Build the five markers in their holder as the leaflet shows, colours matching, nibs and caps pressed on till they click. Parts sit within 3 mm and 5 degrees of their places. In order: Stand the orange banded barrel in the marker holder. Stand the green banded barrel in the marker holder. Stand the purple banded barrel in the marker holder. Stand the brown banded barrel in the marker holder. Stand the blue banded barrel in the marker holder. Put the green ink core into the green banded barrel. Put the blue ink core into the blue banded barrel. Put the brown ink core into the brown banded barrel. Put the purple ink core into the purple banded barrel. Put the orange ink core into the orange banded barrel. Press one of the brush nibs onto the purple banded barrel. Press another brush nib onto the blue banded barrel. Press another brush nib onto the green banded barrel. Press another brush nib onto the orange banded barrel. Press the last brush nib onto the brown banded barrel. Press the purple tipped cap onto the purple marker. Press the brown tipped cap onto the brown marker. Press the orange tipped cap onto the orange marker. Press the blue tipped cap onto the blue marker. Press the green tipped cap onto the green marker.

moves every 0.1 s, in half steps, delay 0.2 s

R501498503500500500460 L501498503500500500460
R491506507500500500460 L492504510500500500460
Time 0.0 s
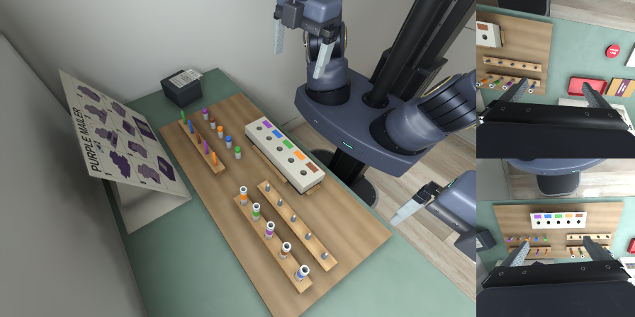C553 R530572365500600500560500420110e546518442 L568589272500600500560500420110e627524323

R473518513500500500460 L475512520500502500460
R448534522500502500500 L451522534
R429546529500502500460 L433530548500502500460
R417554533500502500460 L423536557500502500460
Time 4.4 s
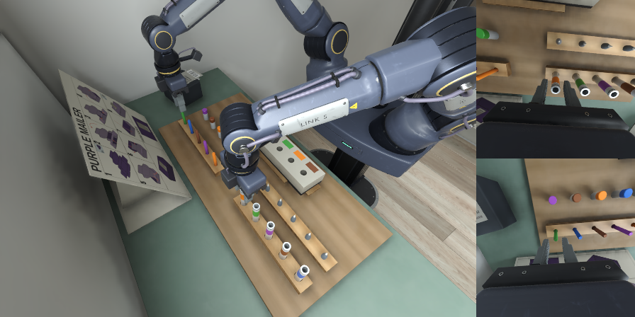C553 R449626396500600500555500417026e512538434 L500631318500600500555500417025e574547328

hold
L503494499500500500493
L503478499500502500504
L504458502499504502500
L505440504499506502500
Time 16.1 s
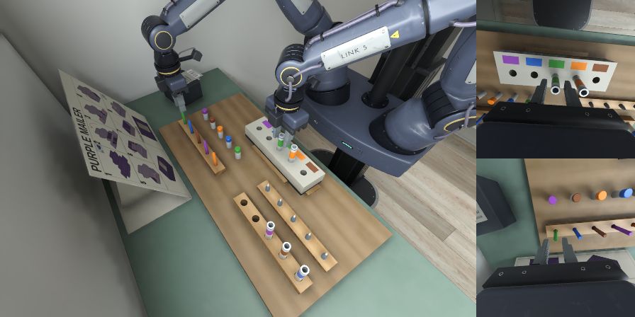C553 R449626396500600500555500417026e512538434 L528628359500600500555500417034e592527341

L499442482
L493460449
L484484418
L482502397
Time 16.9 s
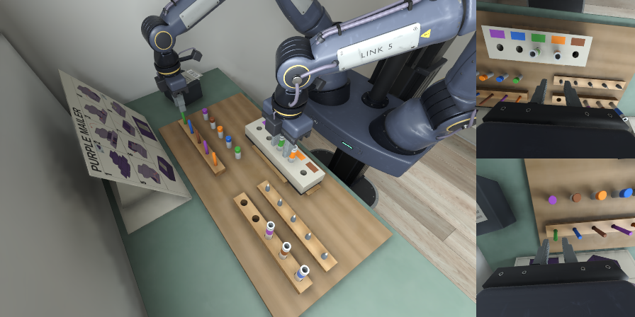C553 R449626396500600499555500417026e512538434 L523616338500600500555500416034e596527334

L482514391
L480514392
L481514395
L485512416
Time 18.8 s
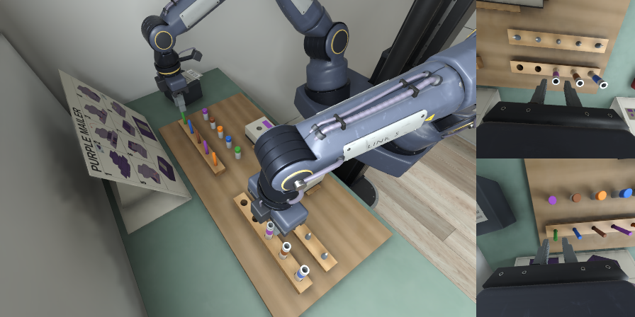C553 R449626396500600500555500417026e512538434 L515623296500600500555500417034e587541319

L502532501
L502518501
hold
hold
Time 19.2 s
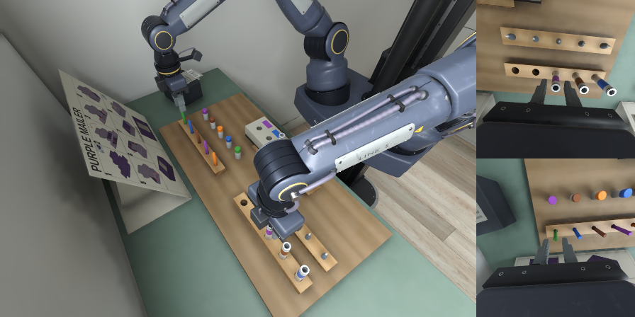C553 R449626396500600500555500417026e512538434 L515630296500600500555500417034e585543318

hold
L502498501500500500475
hold
hold
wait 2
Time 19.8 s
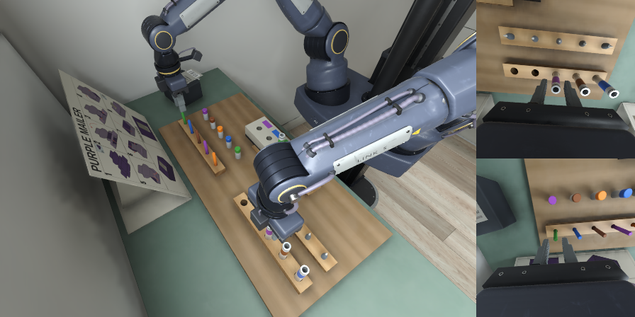C553 R449626396500600500555500417026e512538434 L515631296500600500555500417034e585543318

hold
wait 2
L502488501500502500500
L502466501500502500504
L503444503500504500500
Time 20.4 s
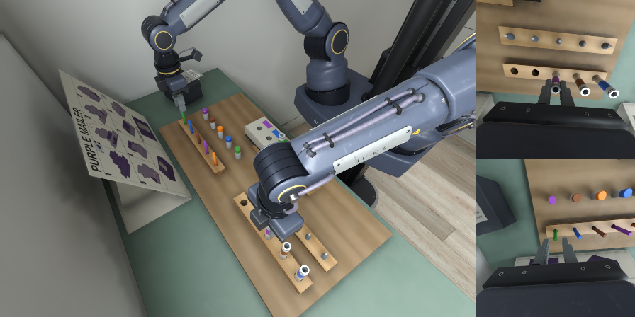C553 R449626396500600500555500417026e512538434 L515631296500600500555500417016e585543318

L502436510500504500500
L502444531500504500500
L501462565500504500500
L500476593500504500500
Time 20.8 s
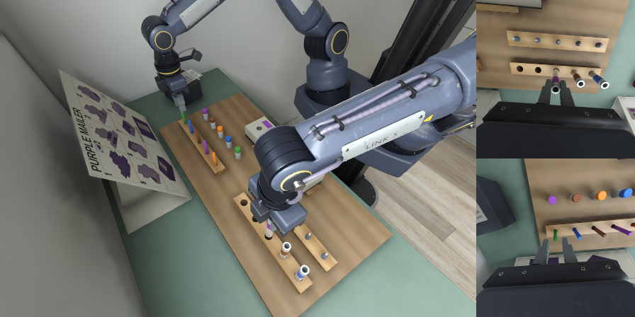C553 R449626396500600500555500417026e512538434 L515621297500600500553500415016e587540320

L500488606500504500500
L498494610500504500500
L500496606500504500500
L500496610e496488531
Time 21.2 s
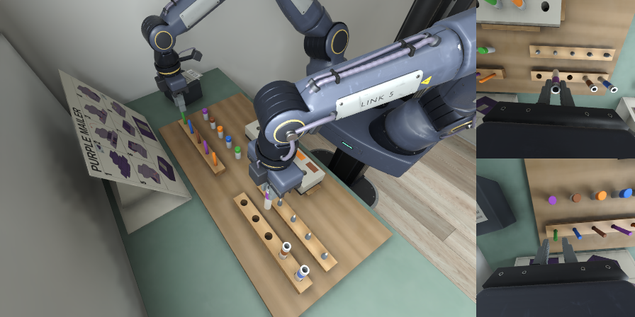C553 R450626396500600500555500417026e512538434 L514616314500600500551500414016e589535327

L502496611500504500500
L502498611
L501498608502504501500
L500496606502504501500
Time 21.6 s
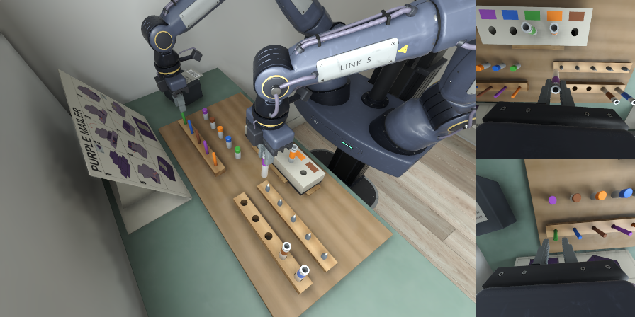C553 R449626396500600500555500417026e512538434 L514615336500600499548499413016e589531334

L501496608501504498500
L501498607500504500500
L500502606502504501500
L500506595502504501500
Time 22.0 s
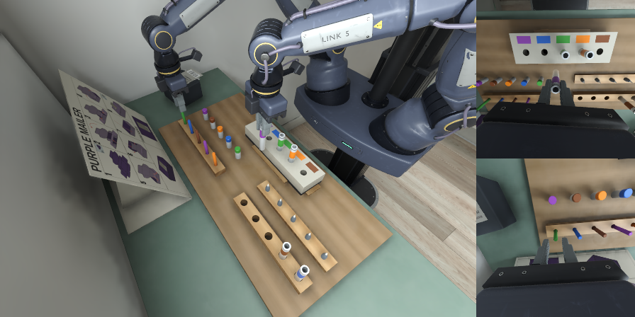C553 R449626396500600500555500417026e512538434 L514615360500600500546499411016e586530343

L501510570500504500500
L501510544
L501504518
L503500503
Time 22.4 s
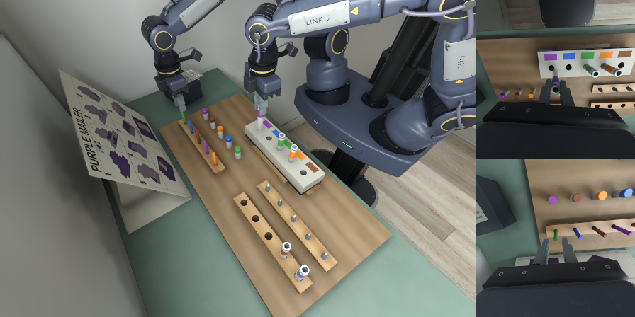C553 R449626396500600499555500417026e512538434 L513616379500600500543499410016e582531352

hold
hold
hold
hold
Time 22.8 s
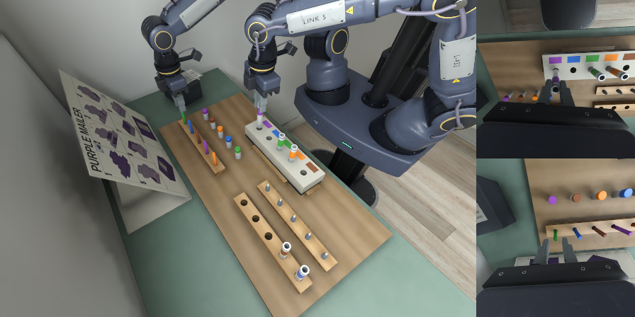C553 R449626396500600499555500417026e512538434 L513617381500600500543500410016e581531353

L503498497
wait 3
L502502501
L502508501
L502514501
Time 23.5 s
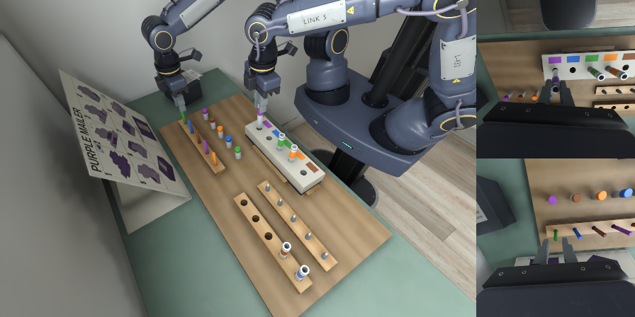C553 R449626396500600499555500417026e512538434 L513617381500600500543500410016e581531353

L502522501
L503532499500490500500
L503540499500482500500
L503536499501480503500
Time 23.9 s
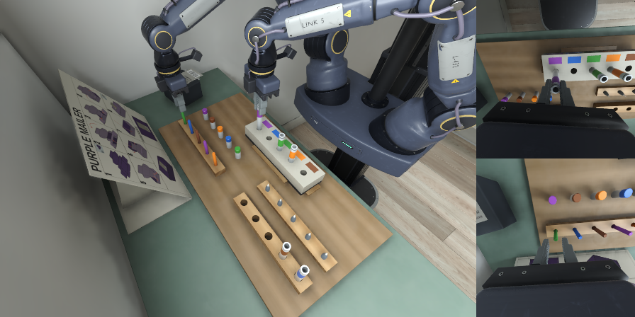C553 R449626396500600499555500417026e512538434 L513620381500600500543500410016e580532353

L504524502501486503500
L504512500500492500500
hold
hold
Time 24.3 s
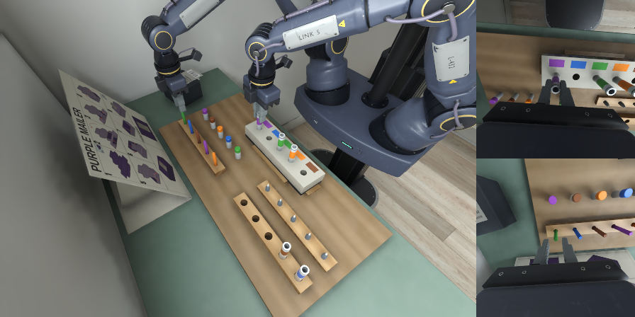C553 R449626396500600499555500417026e512538434 L513627381500600500554500416016e578533354

L503500499500500500518
hold
hold
hold
hold
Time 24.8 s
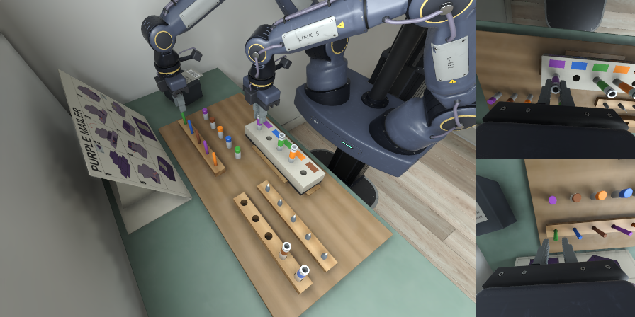C553 R449626396500600499555500417026e512538434 L513628381500600500555500416016e578534354

hold
L503484499
L503460499
L503440486
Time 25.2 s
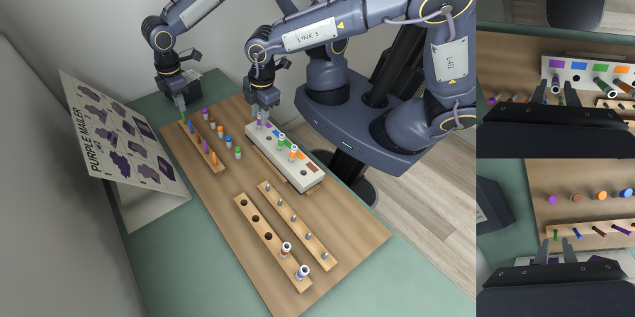C553 R449626396500600499555500417026e512538434 L513628381500600500555500416034e578534354

L506430464
L509440432
L511464405
L513490391
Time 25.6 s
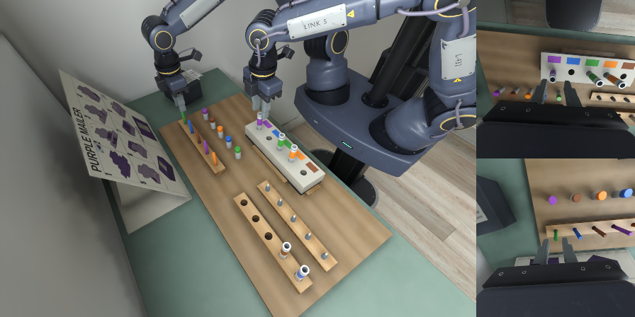C553 R449626396500600499555500417026e512538434 L513617378500600500555500416034e582531352

L513502384
L514510387
L515514385
L514512387
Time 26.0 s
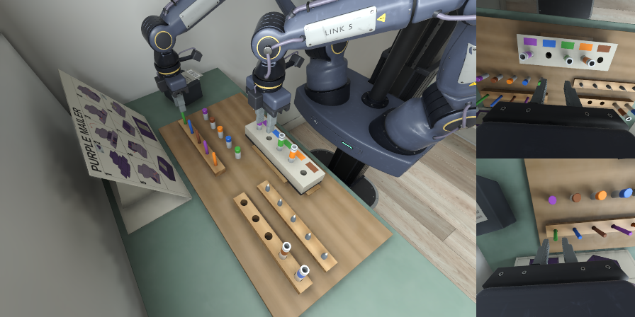C553 R449626396500600499555500417026e512538434 L515613357500600500555500416034e588529342

L513512389
L512512386
L512512386
L513512384
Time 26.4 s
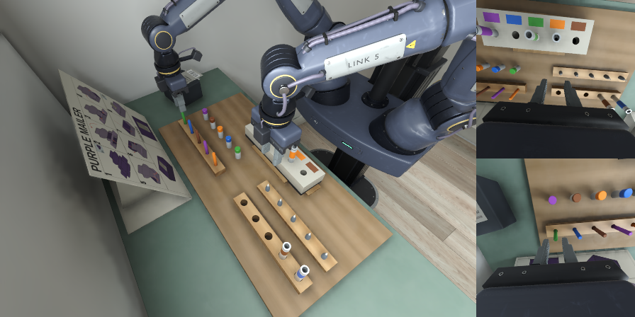C553 R449626396500600499555500417026e512538434 L518616332500600500555500416034e592530333

L513514384
L512514386
L512512386
L512510397
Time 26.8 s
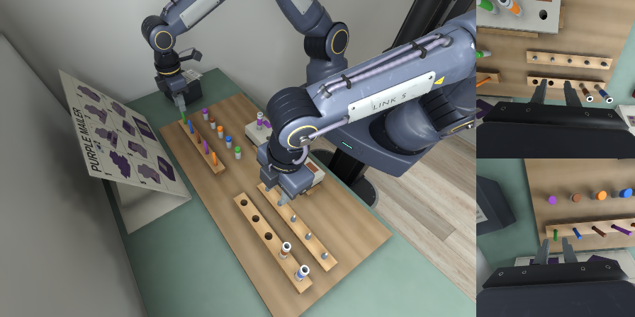C553 R449626396500600499555500417026e512538434 L520619308500600500555500416034e592534324

L511508420
L507504451
L504502480
L502500494
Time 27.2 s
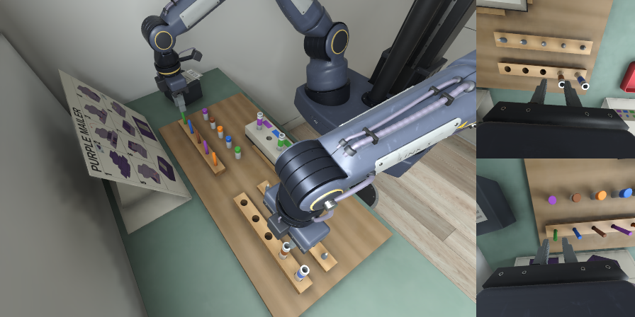C553 R449626396500600500555500417026e512538434 L522622287500600500555500416034e591540316

hold
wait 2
L501498503
L500498504
hold
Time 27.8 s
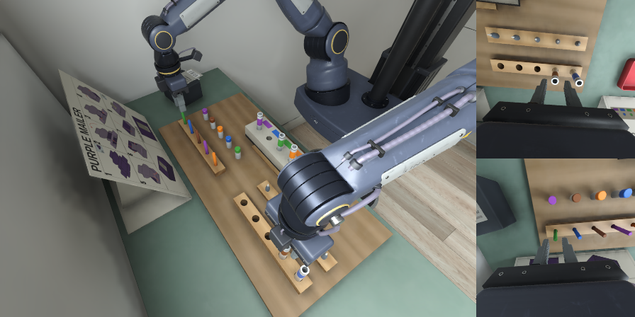C553 R449626396500600500555500417026e512538434 L522622284500600500555500416034e591541315

hold
hold
L502508501
L502520501
L503534499
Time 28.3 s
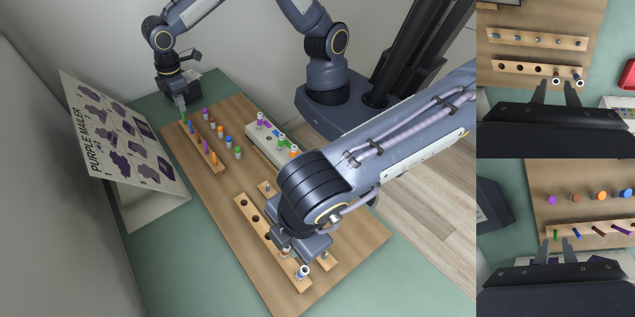C553 R449626396500600500555500417026e512538434 L522622285500600500555500416034e591541316

L503540499
L504530502
L504516502
L502506501
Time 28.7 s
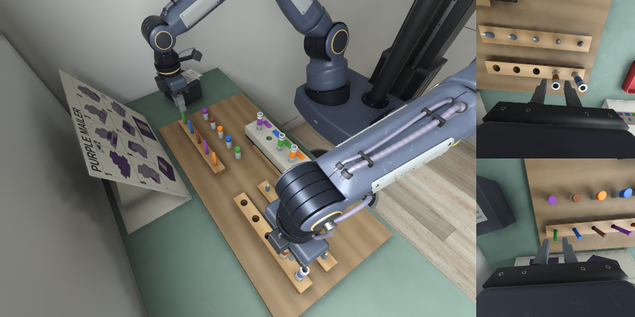C553 R449626396500600500555500417026e512538434 L522628285500600500555500416034e590543314

hold
hold
L502498501500500500475
hold
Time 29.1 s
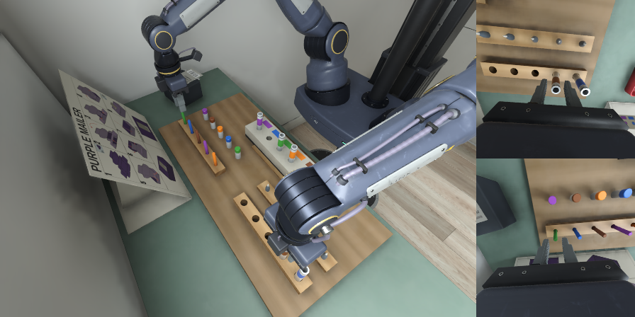C553 R449626396500600500555500417026e512538434 L522631285500600500555500416034e589543314

hold
hold
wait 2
L502496501
L502478501499502502500
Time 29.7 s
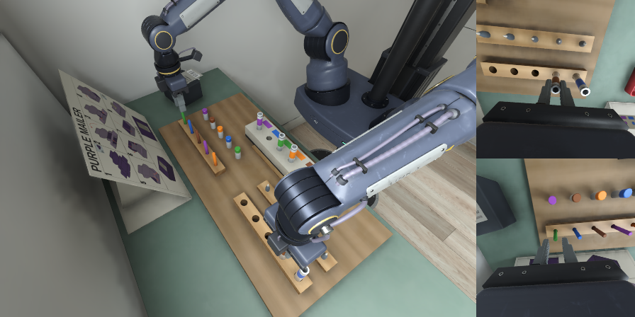C553 R449626396500600500555500417026e512538434 L522631285500600500555500416016e589543314

L502456501499504502500
L504434502500504500504
L505426509500504500500
L512440533500504500500e523476512
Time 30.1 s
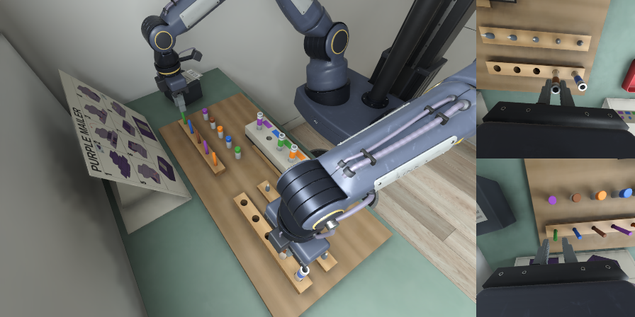C553 R449626396500600500555500417026e512538434 L522625285500600500553500415016e591542315

L523462559500506500500
L532482580
L535490592500504500500
L538496598501506498500
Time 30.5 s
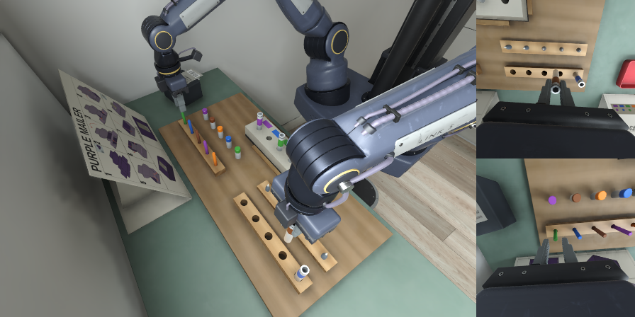C553 R450626396500600500555500417026e512538434 L525614293500600500550500414016e596536318

L539498600
L539500598502504501500
L539502598502506501500
L538504598
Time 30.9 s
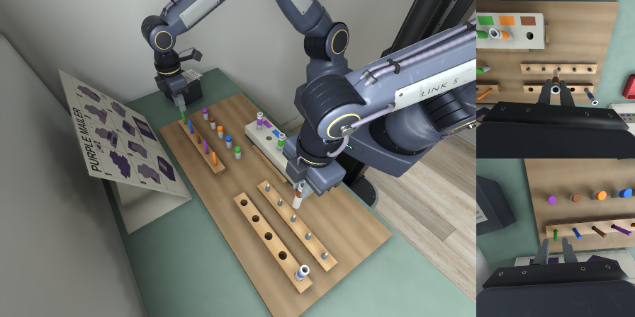C553 R449626396500600500555500417026e512538434 L533614313500600500548500412016e604528325

L534506592501504498500
L529510572500506500500
L521512550
L513508527
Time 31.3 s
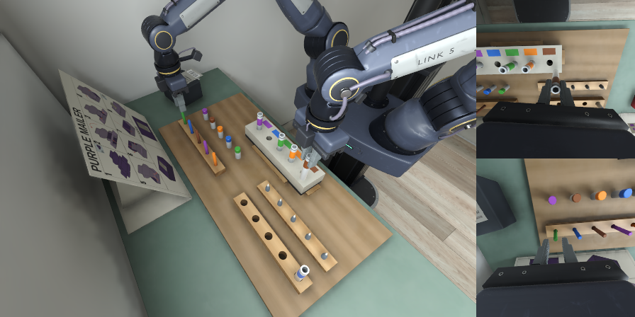C553 R449626396500600500555500417026e512538434 L540615333500600500544500410016e611523331

hold
L502500501
hold
hold
hold
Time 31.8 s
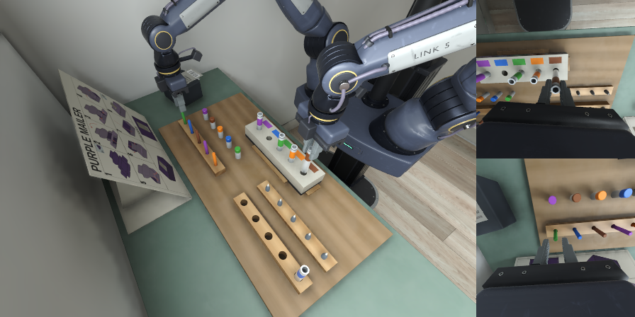C553 R449626396500600500555500417026e512539434 L542617338500600500543500410016e612522332

hold
L501498498
hold
L503500499
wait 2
L504502502
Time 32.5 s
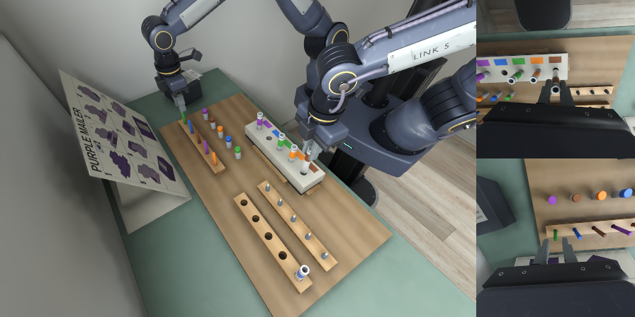C553 R449626396500600500555500417026e512538434 L542617338500600500543500410016e612522332

L504508502
L504516502500502500500
L504522502500500500500
L504532502500490500500
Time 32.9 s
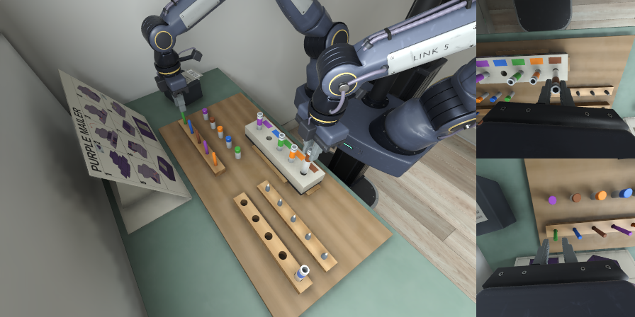C553 R449626396500600500555500417026e512538434 L542618338500600500543500410016e611522332

L502538501500482500500
L502536501500480500500
L502526501500484500500
L502512501
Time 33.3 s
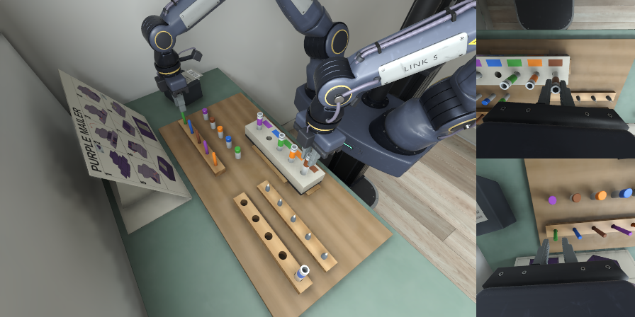C553 R449626396500600500555500417026e512538434 L542624338500600500549500413016e608523332

hold
hold
L502500501500500500518
hold
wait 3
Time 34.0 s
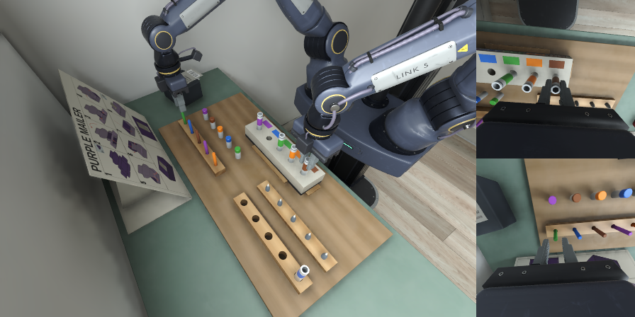C553 R449626396500600500555500417026e512538434 L542628338500600500555500416016e606524332

hold
hold
hold
L503486499
L503466499
